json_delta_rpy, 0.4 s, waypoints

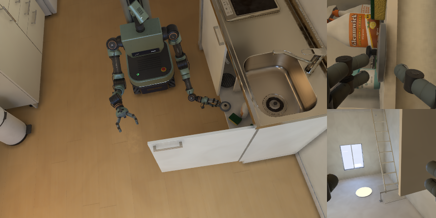R 785 -191 479, 95 30 -1, -30 95 -1, 105, tips 0 -62 146, 12 61 146, -12 61 147. L 529 527 6, 50 87 0, 0 0 -100, 29, tips 0 24 145, 12 -22 146, -12 -22 147. Camera 1495 103 2041, -45 -2 -89, 16 98 -11

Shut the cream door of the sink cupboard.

{"right": {"position": {"x": 0.0, "y": 0.0, "z": 0.1}, "thumb": {"thumb_x": 0.0, "thumb_y": -0.1, "thumb_z": 0.0}, "index": {"index_x": 0.0, "index_y": -0.1, "index_z": 0.6}, "middle": {"middle_x": 0.0, "middle_y": 0.2, "middle_z": 0.1}}, "left": {"position": {"x": 10.7, "y": 16.1, "z": 1.4}, "rotation": {"roll": -0.1, "pitch": 0.0, "yaw": 0.0}, "grip": 0.20, "thumb": {"thumb_x": 0.0, "thumb_y": -1.5, "thumb_z": 0.6}, "index": {"index_x": 0.0, "index_y": 1.2, "index_z": 0.6}, "middle": {"middle_x": 0.0, "middle_y": 0.8, "middle_z": -0.4}}}
